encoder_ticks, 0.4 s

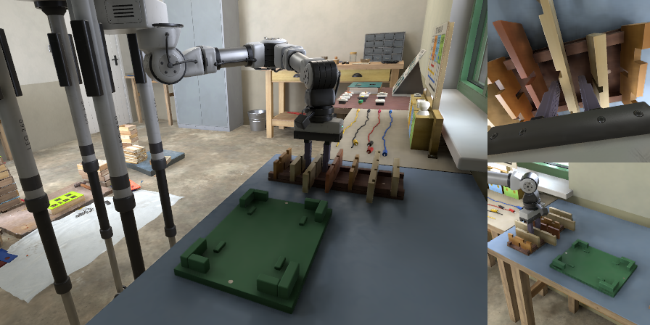R joints -31 93 97 112 89 82 32, 659 -191 34, 0 0 -100, -92 39 0, 32. Torso joints 586. Base. Camera 520 -923 320, -6 94 -35, 100 5 -4
1695,3110,3152,3321,3066,2982,2417,32,586,0,0,2048

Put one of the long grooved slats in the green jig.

1696,3110,3153,3321,3066,2981,2417,0,586,0,0,2048
